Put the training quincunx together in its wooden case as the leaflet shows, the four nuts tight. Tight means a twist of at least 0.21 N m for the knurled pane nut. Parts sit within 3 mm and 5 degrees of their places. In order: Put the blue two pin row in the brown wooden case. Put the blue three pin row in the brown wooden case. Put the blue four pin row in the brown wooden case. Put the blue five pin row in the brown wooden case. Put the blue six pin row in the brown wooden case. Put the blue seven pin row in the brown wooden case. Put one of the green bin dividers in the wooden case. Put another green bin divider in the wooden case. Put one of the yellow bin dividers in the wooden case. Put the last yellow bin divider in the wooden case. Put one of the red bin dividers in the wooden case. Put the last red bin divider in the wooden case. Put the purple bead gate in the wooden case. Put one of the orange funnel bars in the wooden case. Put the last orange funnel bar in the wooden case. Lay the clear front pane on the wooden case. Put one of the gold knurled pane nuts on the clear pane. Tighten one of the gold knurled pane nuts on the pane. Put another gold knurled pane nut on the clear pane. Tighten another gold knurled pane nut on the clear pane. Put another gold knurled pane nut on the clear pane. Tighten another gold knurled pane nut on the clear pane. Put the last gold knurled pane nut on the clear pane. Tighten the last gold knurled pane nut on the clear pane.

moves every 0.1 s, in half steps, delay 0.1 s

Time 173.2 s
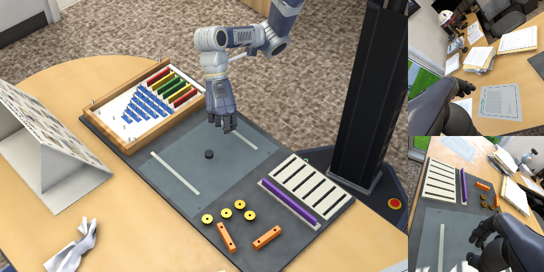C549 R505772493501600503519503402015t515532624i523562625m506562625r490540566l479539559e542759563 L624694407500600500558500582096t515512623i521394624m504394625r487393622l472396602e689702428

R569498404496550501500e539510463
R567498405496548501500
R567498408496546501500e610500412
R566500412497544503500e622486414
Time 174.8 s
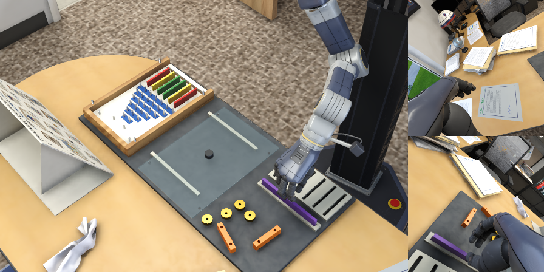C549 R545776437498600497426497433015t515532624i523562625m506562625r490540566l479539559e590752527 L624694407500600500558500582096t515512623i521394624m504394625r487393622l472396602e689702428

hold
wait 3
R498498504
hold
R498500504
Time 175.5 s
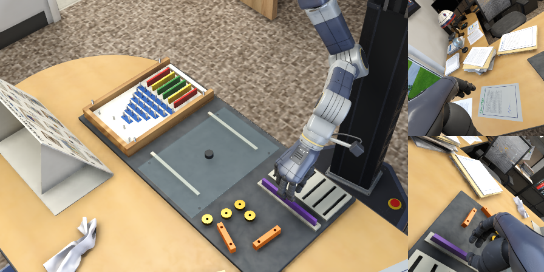C549 R545776438498600497426497433015t515532624i523562625m506562625r490540566l479539559e590752527 L625694407500600500558500582096t515512623i521394624m504394625r487393622l472396602e689702428

hold
hold
R500506503
R500516503
R500526503
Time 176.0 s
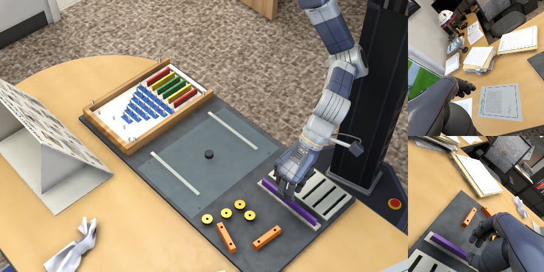C549 R545777438498600497426497433015t515532624i523562625m506562625r490540566l479539559e590752527 L624694407500600500558500582096t515512623i521394624m504394625r487393622l472396602e689702428

R500530503
R500530503
R500526503t500503500i500497500m500497500
R500520503t500504500i500496500m500496500
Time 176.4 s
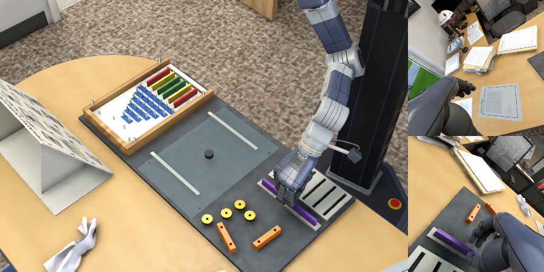C549 R545782438498600497426497433015t515532624i523562625m506562625r490540566l479539559e588754530 L624694407500600500558500582096t515512623i521394624m504394625r487393622l472396602e689702428

R501512501i500496500m500496500
Rt500504500i500496500m500496500
R500500503i500496500m500496500
Rt500499500i500495500m501500500
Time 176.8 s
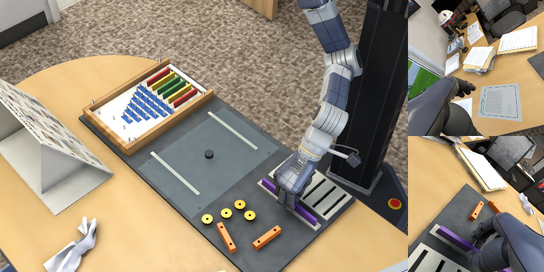C549 R545787438498600497426497433007t515536624i523557625m506557625r490540566l479539559e587754531 L624694407500600500558500582096t515512623i521394624m504394625r487393622l472396602e689702428

Rt500504499i500499499m500499499
Rt501511496i499497498m500496498r500501498l500501498
Rt502518494i498495497m499493497r500500497l501500497
R500498503i498493497r500500497l501501497
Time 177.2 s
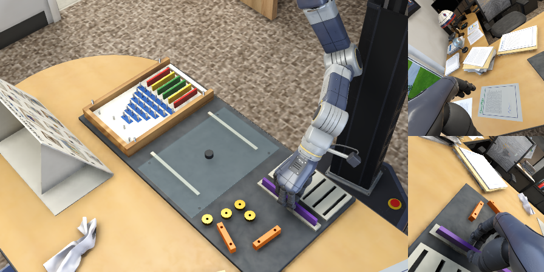C549 R545787438498600497426497433005t515536624i524556625m506556625r490540565l479539559e587754531 L624694407500600500558500582096t515512623i521394624m504394625r487393622l472396602e689702428

R500488503i499492497m499492496r500500497l501501497
R500476503r500500497
R499458501r500500497l500500498e507494485
R497442503r500501497l500500498
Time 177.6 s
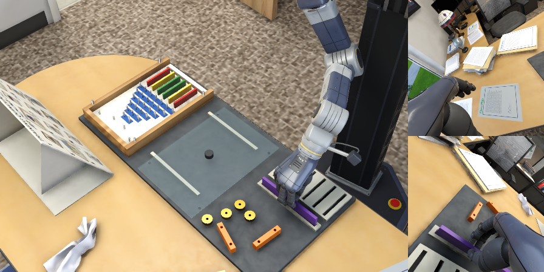C549 R545784438498600497426497433003t515538624i524556625m506556625r490540561l479540555e588754530 L624694407500600500558500582096t515512623i521394624m504394625r487393622l472396602e689702428

R494438511
R488442522r500501497l500501498
R478452540
R467466559
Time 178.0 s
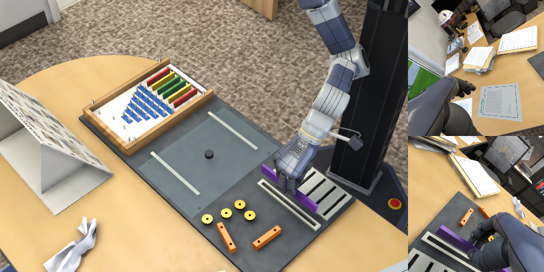C549 R544772440498600497426496433003t515538624i524556625m506556625r490541558l479540553e591751527 L625694407500600501558500582096t515512623i521394624m504394625r487393622l472396602e689702428

R454482580r500501499l500501499e464528543
R447492592e443538559
R453498584
R463500566
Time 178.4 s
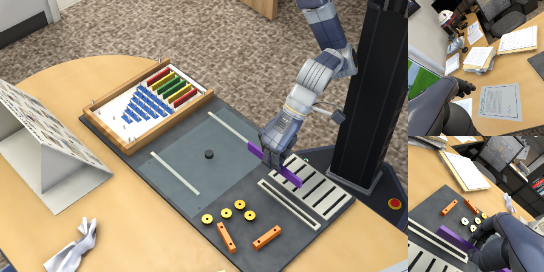C549 R534767456498600497426496433003t515538624i524556625m506556625r490542556l478542551e583757536 L624694407500600501558500582096t515512623i521394624m504394625r487393622l472396602e689702428

R469500557
R468498556e482504539
R463498563e546484520
R460502571e572476509
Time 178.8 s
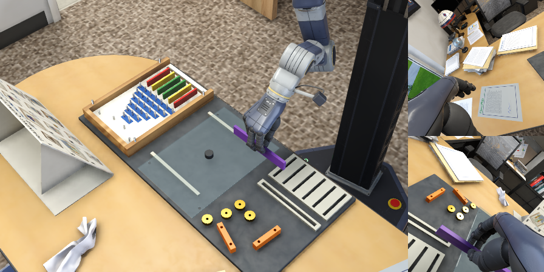C549 R526766469498600497426496433003t515538624i524556625m506556625r490542556l478542551e574760547 L624694407500600501558500582096t515512623i521394624m504394625r487393622l472396602e689702428

R457502580e561478503
R447500592e545482495
R438500603e529488484
R435500609501500501500e508496473
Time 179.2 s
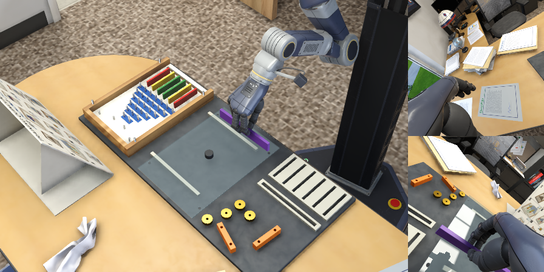C549 R517767486498600497426496433003t515538624i524556625m506556625r490542556l478542551e588755547 L625694407500600501558500582096t515512623i521394624m504394625r487393622l472396602e689703428

R436500610e482508467
R435500609
R437500607
R437500607
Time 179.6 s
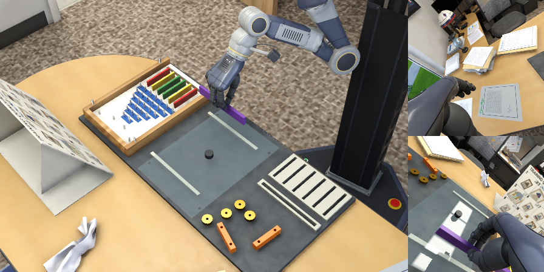C549 R504767507497600497426496433003t515538624i524556625m506556625r490542556l478542551e585757541 L624694407500600500558500582096t515512623i521394624m504394625r487393622l472396602e689703428

R438500609
R439500607
R441502603
R447506592
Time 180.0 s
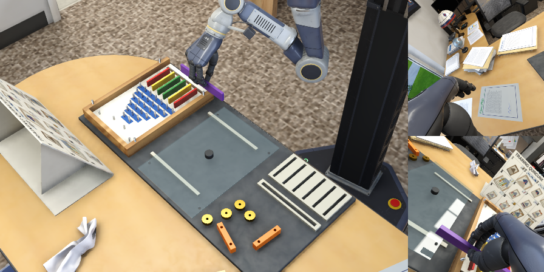C549 R490767531497600497426496433003t515538624i524556625m506556625r490542556l478542551e566762541 L624694407500600500558500582096t515512623i521394624m504394625r487393622l472396602e689703428

R456510575
R468516556
R478520540
R488520522
